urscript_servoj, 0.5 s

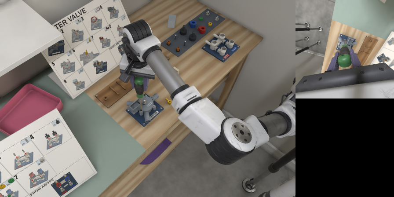R joints -80 110 80 89 71 101 -134, 680 286 224, -2 3 -100, 85 52 -1, 31. Torso joints 615. Base. Camera 299 631 931, 38 -39 -84, -71 -70 0
servoj([-1.3912, 1.9184, 1.3981, 1.5498, 1.2424, 1.7711, -2.3370])
rq_move(182)
set_torso([0.615])
set_base([0.000, 0.000, 0.0000])

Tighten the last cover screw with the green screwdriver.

servoj([-1.4105, 1.8491, 1.3347, 1.5877, 1.2955, 1.7841, -1.1948])
rq_move(205)
set_base([0.000, 0.000, -0.0001])
